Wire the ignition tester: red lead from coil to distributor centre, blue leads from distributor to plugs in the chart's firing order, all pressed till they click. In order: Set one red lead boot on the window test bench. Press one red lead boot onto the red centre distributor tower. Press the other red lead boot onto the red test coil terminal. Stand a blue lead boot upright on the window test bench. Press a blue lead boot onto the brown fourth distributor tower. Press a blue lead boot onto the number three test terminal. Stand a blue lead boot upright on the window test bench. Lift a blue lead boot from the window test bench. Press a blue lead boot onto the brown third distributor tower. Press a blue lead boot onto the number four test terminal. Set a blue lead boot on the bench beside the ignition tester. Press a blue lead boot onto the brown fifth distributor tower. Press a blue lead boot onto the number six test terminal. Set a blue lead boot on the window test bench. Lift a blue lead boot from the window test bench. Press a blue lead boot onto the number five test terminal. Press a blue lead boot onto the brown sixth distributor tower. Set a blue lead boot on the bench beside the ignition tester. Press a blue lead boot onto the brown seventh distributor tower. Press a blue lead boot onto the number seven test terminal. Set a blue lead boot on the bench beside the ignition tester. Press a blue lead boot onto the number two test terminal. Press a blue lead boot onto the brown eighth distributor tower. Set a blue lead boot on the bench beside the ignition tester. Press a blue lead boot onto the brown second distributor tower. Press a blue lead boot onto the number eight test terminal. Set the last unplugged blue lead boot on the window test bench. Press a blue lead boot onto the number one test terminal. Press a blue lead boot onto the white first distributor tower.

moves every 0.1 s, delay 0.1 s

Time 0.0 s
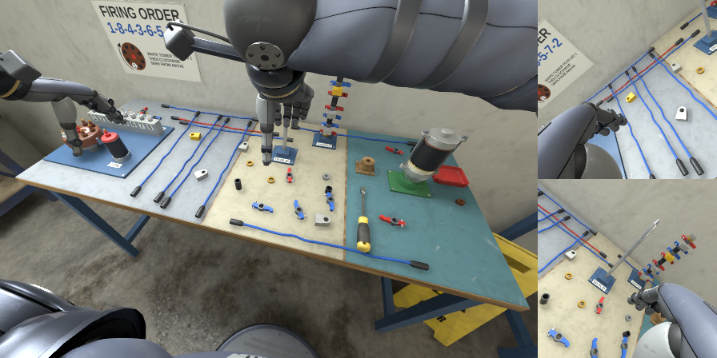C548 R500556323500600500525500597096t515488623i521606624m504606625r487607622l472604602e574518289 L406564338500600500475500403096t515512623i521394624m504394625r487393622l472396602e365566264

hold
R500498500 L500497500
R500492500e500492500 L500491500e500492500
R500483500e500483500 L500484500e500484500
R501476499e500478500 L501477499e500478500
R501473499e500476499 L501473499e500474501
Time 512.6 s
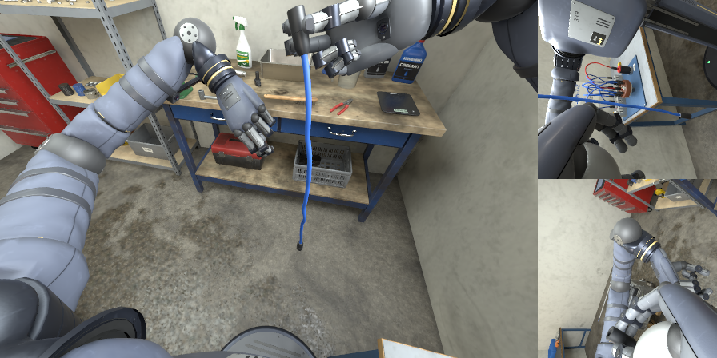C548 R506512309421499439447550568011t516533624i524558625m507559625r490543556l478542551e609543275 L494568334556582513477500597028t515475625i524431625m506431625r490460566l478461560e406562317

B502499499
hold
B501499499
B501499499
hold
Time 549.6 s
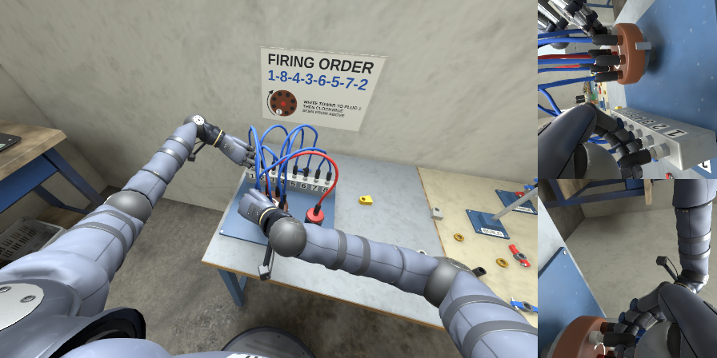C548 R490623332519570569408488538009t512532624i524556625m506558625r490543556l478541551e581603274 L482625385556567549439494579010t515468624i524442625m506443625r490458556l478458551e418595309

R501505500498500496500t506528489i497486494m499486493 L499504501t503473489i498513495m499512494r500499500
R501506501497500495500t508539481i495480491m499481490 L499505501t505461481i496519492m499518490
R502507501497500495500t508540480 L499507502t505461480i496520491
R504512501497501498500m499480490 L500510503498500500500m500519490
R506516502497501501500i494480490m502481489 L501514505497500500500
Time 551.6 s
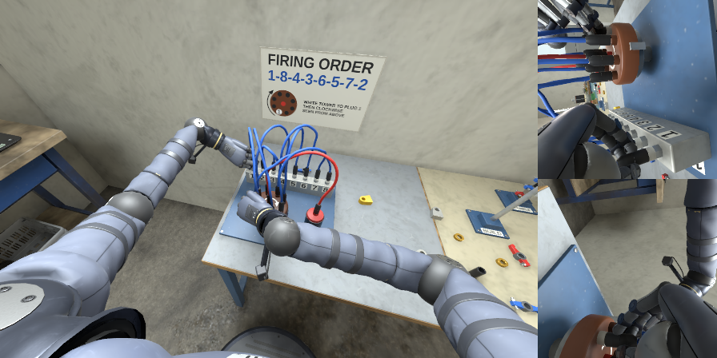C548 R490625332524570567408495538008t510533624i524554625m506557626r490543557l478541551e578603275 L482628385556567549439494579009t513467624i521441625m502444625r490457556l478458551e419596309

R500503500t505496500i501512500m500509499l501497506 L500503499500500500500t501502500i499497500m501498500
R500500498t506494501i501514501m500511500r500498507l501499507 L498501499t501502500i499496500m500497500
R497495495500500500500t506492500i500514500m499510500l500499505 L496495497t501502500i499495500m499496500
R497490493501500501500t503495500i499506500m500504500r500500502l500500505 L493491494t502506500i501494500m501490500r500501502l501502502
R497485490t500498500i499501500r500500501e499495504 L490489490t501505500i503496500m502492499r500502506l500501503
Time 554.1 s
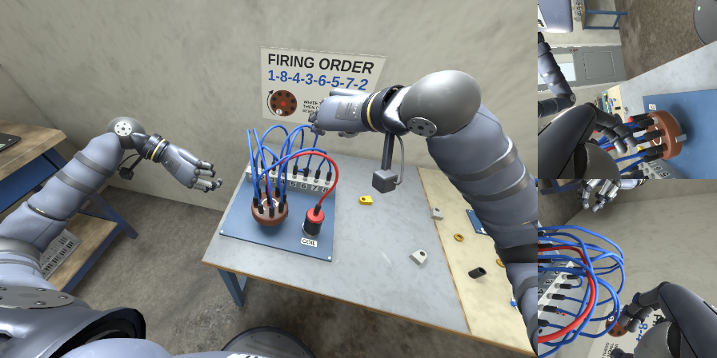C548 R538565343523570567407496536026t515526624i524567625m506568625r490540566l478539560e606577273 L458603342561566544445494584026t515474624i524433625m506432625r490460566l479461559e379589279

R551511515501499499500 L492490505
R550512515 L492488505
R549512515 L492487505500499500500
R549512515 L491485505499497500500
R548513515499501500500 L490484505499496501500
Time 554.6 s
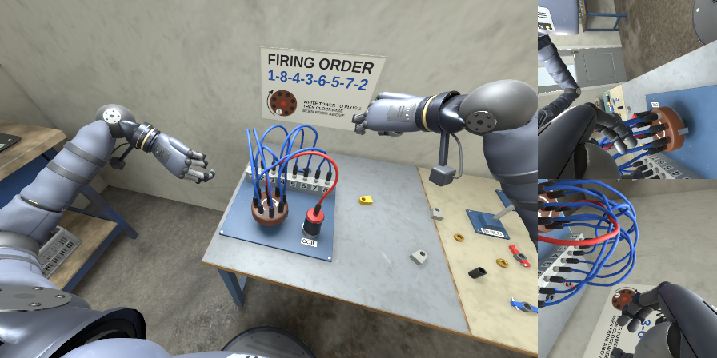C548 R565571351523570568406496535026t515526624i524567625m506568625r490540566l478539560e617579259 L453596345560566545445494583026t515474624i524433625m506432625r490460566l479461559e379586281

R543511514499502500500 L491485504500495501500
R535509511499502499500 L493487503500496501500
R526506508500502499500 L494490501499497500500
R518505506 L496493501499497500500
R509503504 L498496500
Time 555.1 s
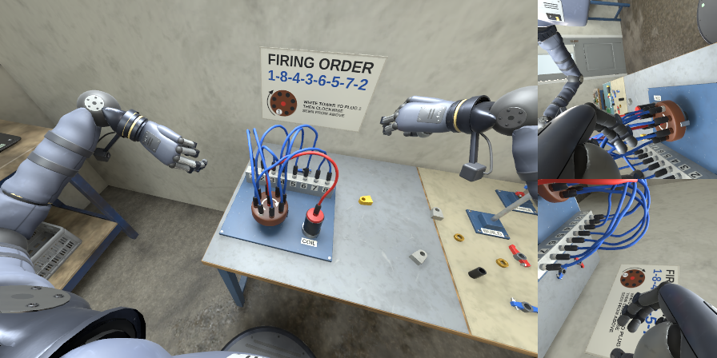C548 R583575356525570567407497538026t515526624i524567625m506568625r490540566l478539560e620579254 L449590347556567548439495579026t515474624i524433625m506432625r490460566l479461559e377583281

L499498500
hold
hold
hold
hold
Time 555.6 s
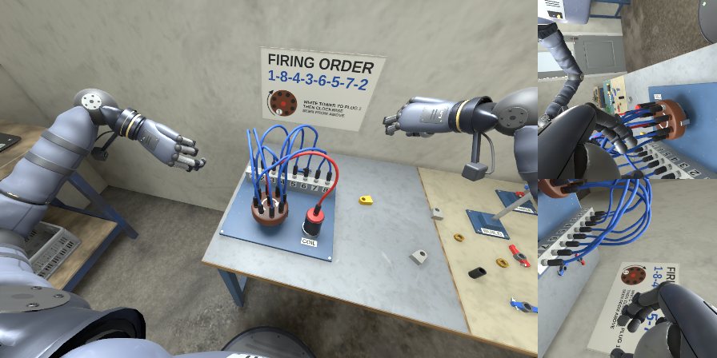C548 R583576357525570567407497538026t515526624i524567625m506568625r490540566l478539560e620579254 L449589347556567548439494579026t515474624i524433625m506432625r490460566l479461559e377582281

hold
hold
hold
hold
hold
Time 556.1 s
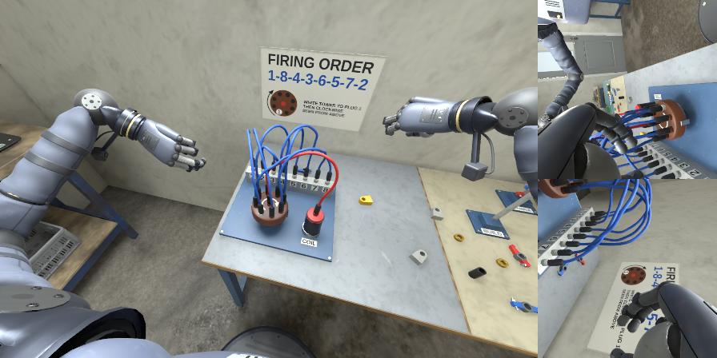C548 R583576357525570567407497538026t515526624i524567625m506568625r490540566l478539560e620579254 L449589347556567548439494579026t515474624i524433625m506432625r490460566l479461559e377582281

done
